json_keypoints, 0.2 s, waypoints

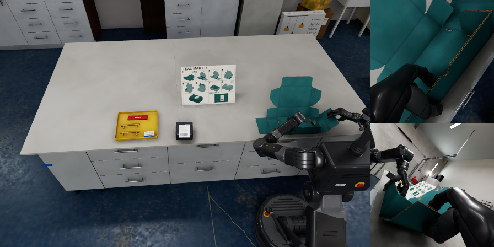R 510 -207 88, 24 74 -62, 19 59 78, 30, tips 14 19 124, 25 62 125, 7 65 125, -9 40 60, -22 40 54. L 456 61 21, -14 4 -99, -93 33 14, 49, tips 15 -14 125, 23 -78 125, 6 -77 125, -10 -41 64, -22 -39 59. Base. Camera -690 865 1466, 65 -2 -76, -3 -100 0
{"right": {"points": [480.5, -296.3, 162.9, 505.1, -221.9, 68.7, 514.6, -192.3, 107.8], "thumb": [14.4, 18.7, 123.8], "index": [24.8, 62.2, 124.9], "middle": [6.9, 65.0, 124.5], "ring": [-9.3, 40.3, 59.8], "little": [-22.0, 40.5, 53.8]}, "left": {"points": [472.1, 56.1, 140.1, 423.8, 72.7, 26.2, 487.9, 49.9, 16.4], "thumb": [15.0, -13.6, 124.6], "index": [22.9, -77.9, 125.0], "middle": [6.1, -76.7, 125.0], "ring": [-9.7, -40.7, 64.4], "little": [-21.5, -39.1, 58.5]}, "base": [0.0, 0.0, 0.000]}

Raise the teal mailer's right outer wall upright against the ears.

{"right": {"points": [482.2, -278.0, 138.0, 505.1, -195.6, 47.8, 514.3, -163.1, 103.2], "thumb": [15.3, 11.5, 124.2], "index": [23.7, 71.0, 125.4], "middle": [6.8, 70.6, 124.7], "ring": [-9.8, 40.3, 61.8], "little": [-20.9, 39.2, 57.6]}, "left": {"points": [471.4, 55.6, 126.0, 420.3, 74.2, 14.1, 480.5, 52.4, 2.0], "thumb": [14.7, -15.2, 124.6], "index": [23.0, -73.4, 125.0], "middle": [6.2, -76.1, 125.4], "little": [-21.1, -38.9, 57.8]}, "base": [0.0, -0.1, -0.001]}
